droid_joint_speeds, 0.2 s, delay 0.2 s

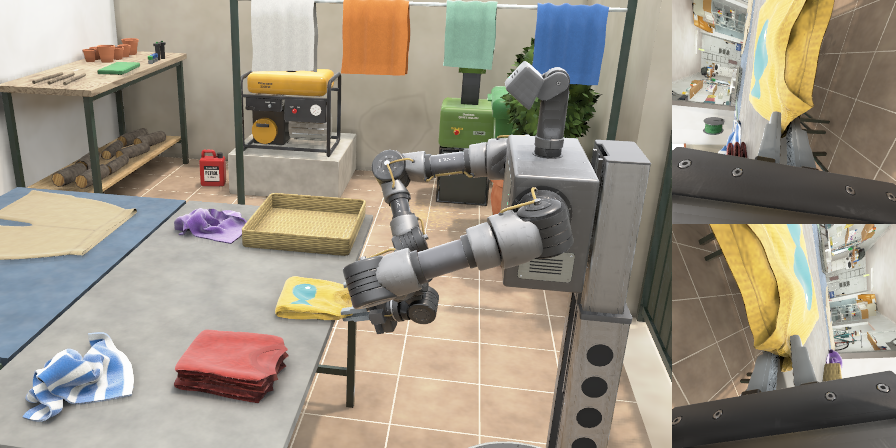R joints 82 8 -137 116 -29 -99 75, 526 -84 16, 94 14 -31, 31 0 95, 17. L joints 71 12 -120 116 -48 -104 76, 508 62 16, 94 -14 -31, -31 0 -95, 9. Torso joints 687. Base. Camera 255 1690 923, 16 -92 -37, -98 -18 1

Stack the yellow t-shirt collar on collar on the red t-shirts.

[0.00, 0.00, -0.01, 0.00, 0.00, 0.00, 0.01, 0.94, 0.00, 0.00, 0.00, 0.00, 0.00, 0.00, 0.00, 0.93, 0.000, 0.000, 0.000, 0.00]
